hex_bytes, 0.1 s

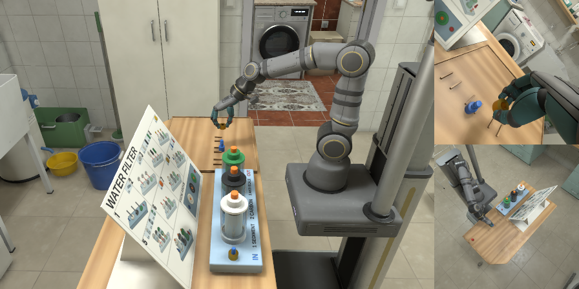R 21 579 1019, 0 100 0, -100 0 -4, 17, tips 13 26 104, 20 55 105, 5 55 105. Base. Camera 684, 0 55 84, 100 0 0

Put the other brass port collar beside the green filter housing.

8FD8328067FE7FE727FAB800800800800800800800800800800800800
